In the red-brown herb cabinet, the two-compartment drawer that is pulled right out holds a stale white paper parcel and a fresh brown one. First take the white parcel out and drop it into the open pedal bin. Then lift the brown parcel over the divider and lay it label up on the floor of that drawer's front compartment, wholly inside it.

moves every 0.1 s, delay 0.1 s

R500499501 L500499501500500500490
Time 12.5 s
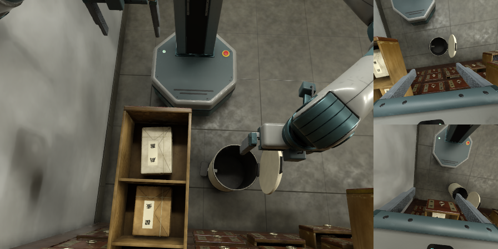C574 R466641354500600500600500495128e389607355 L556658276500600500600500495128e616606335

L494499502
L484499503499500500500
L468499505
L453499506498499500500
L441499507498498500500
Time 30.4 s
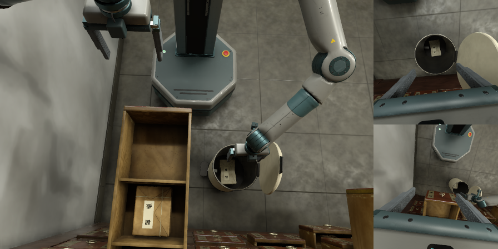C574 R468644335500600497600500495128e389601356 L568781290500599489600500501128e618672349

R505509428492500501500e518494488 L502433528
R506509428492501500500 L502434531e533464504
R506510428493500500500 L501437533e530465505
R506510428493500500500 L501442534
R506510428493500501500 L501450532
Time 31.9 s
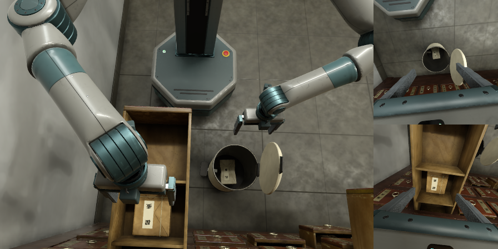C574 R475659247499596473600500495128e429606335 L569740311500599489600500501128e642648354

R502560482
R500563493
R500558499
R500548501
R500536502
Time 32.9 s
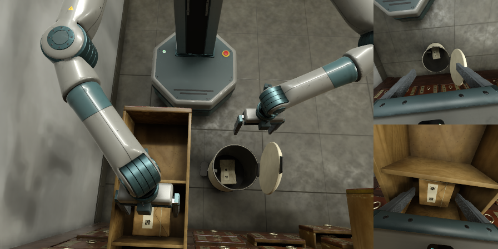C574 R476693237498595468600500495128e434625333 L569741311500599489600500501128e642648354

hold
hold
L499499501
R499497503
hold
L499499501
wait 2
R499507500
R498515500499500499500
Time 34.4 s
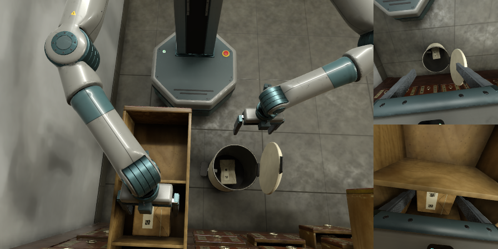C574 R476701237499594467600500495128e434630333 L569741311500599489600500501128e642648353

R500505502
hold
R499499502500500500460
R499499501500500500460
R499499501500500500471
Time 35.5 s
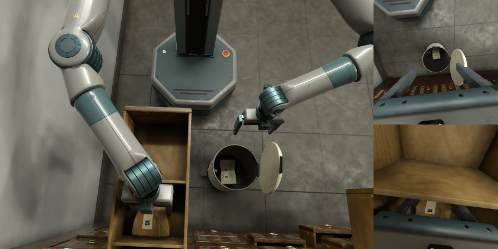C574 R476704237498595468600500495086e435631333 L569741311500599489600500501128e642648353

R499452502
R499439502
R499434502
R499435502
R500442502
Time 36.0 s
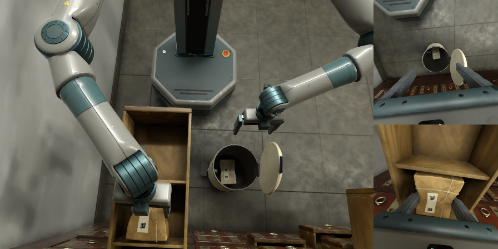C574 R476683237498594467600500495085e433621333 L569741311500599489600500501128e642648353

R500454502 L499499501
R500465502
R499479502
R499489501
hold
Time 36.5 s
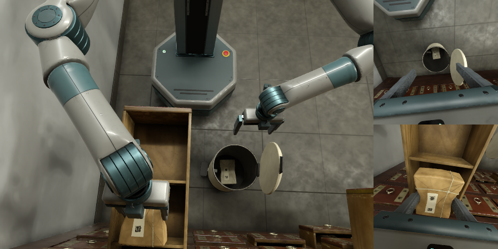C574 R476667237498595467600500495085e435611333 L568741311500599489600500501128e642648353

hold
R500498511
R501498523
R501498540
R501498553
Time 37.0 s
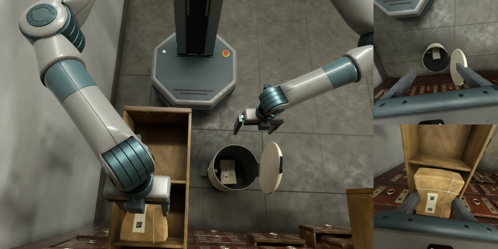C574 R477667241498594467600500494085e432610334 L569741311500599489600500501128e642648353

R502498562
R503498567
R504500569
R504504568
R503515563
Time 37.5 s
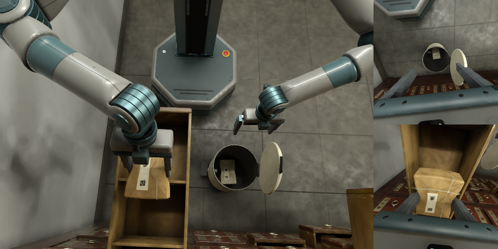C574 R478667267498594466600500494085e413609340 L568741311500599489600500501128e642648353

R503529554
R502545536
R501556519
R500559507
R500556503
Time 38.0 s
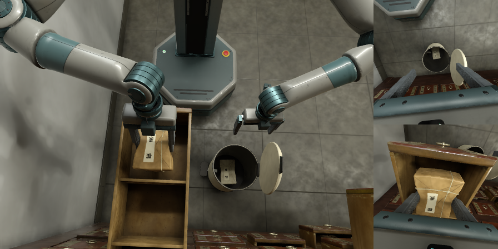C574 R479684283498594467600500494085e404616344 L568741311500599489600500501128e642648353

R500546502
R500536502
R500527501
R500521502
R500512501
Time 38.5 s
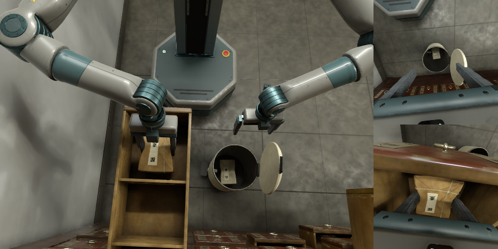C574 R479701284498595468600500494085e405627344 L568741311500599489600500501128e642648353

hold
hold
hold
R499499501
hold
R499500501
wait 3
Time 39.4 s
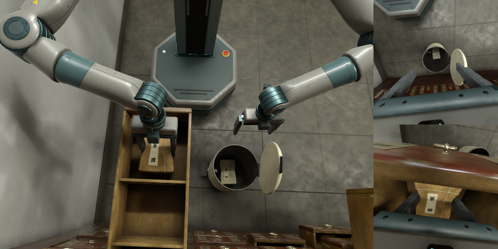C574 R479704284498595468600500495085e405630344 L568741311500599489600500501128e642648353

R500500500499500500540
R500500500499500500540
R500500501500500500528
hold
R499494501
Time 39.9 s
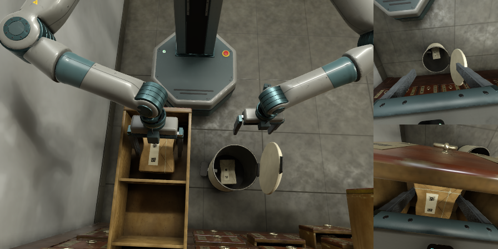C574 R479705284498594467600500494128e405630344 L568741311500599489600500501128e642648353

R499485501
R500471501
R500457501
R500446501
R499439501e500465500
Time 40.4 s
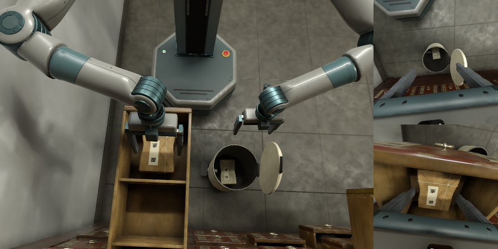C574 R479695283498594467600500495128e404625344 L568741311500599489600500501128e642648353

R500436503e500463501
R500435505e501461502
R501438513e499465504
R501444525
R501454535
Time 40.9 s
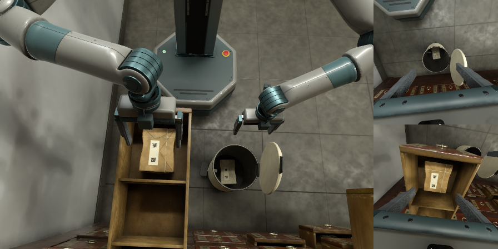C574 R479668286498594467600500495128e404610345 L568741311500599489600500501128e642648353

R501464539
R500474536
R500481528500500500500
R500489519
R500494511
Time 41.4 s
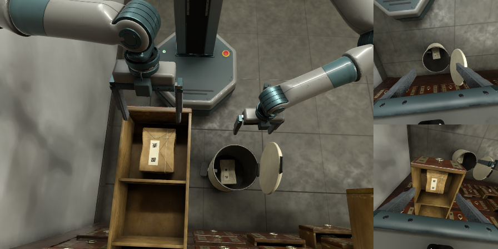C574 R480655299498594467600500495128e401601348 L568741311500599489600500501128e642648353

hold
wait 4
R500499501
R501499501
hold
hold
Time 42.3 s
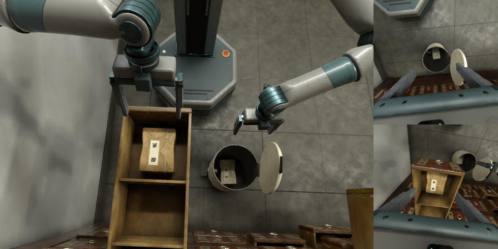C574 R480654301498594467600500495128e400600349 L568741311500599489600500501128e642648353

hold
hold
hold
hold
hold
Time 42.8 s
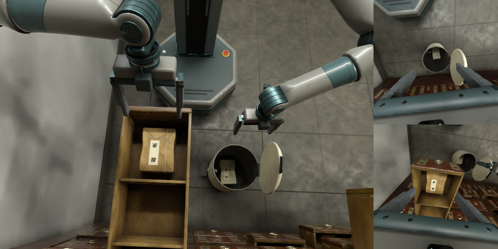C574 R480654301498594467600500495128e401600348 L568741311500599489600500501128e642648353

hold
hold
hold
hold
hold
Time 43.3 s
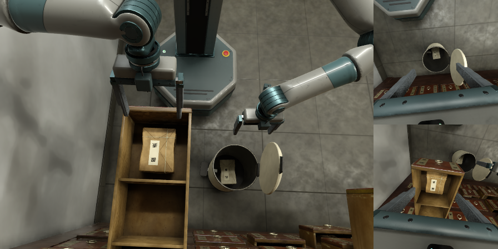C574 R480654301498594467600500495128e401600348 L568741311500599489600500501128e642648353

done
